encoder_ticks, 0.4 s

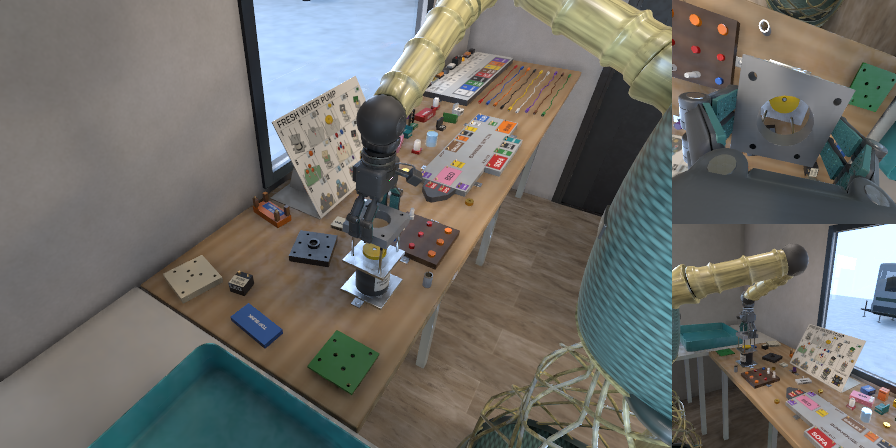R joints 111 26 63 120 -81 -66 -91, 581 13 194, 0 0 -100, 4 100 0, 103. Torso joints 712. Base. Camera 283 644 744, 41 -66 -63, -85 -53 0
3312,2348,2761,3413,1124,1296,1015,103,712,0,0,2048

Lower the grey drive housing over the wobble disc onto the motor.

3309,2346,2755,3412,1117,1302,1018,90,712,0,0,2048
